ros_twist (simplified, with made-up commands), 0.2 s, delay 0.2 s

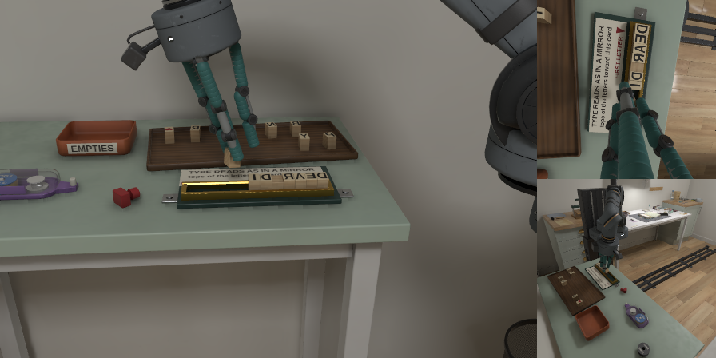R 479 -257 76, -29 0 -96, -72 65 23, 29. Camera 516 408 342, -11 -89 -43, -99 11 2

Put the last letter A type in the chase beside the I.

twist: {linear: {x: -0.006, y: 0.017, z: -0.066}, angular: {x: -0.07, y: 0.04, z: -0.24}}
gripper: {position: 0.025}
